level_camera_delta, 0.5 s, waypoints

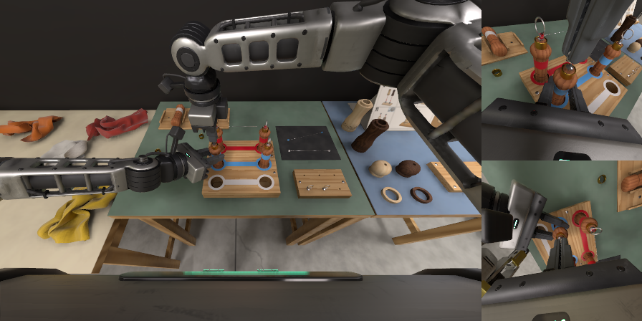R -75 318 302, 0 100 4, 7 -4 100, 1. L -75 396 302, 63 47 62, 71 -1 -71, 27. Base. Head 0 55. Camera 484, 0 82 57, 100 0 0

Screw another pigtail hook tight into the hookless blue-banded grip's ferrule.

R500503499500636500499 L500500500500500500473 B500500500
